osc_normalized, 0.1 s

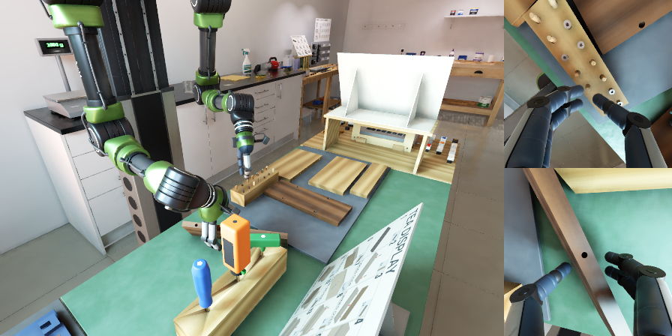R 446 -147 39, 10 21 -97, 10 -98 -20, 49, tips 0 -34 146, 12 33 147, -12 32 146. L 328 87 93, 0 0 -100, 76 -65 0, 13, tips 0 15 145, 12 -14 146, -12 -14 146. Base. Camera 847 -538 534, -55 70 -46, 79 61 -1

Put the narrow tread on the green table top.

[0.019, 0.006, 0.014, 0.091, -0.045, 0.036, 0.46, 0.000, 0.010, 0.000, 0.000, -0.017, 0.000, 0.000, -0.014, 0.000, 0.000, 0.000, 0.000, 0.000, 0.000, 0.000, 0.79, 0.000, 0.000, 0.000, 0.000, 0.000, 0.000, 0.000, 0.000, 0.000, 0.000, 0.000, 0.000]
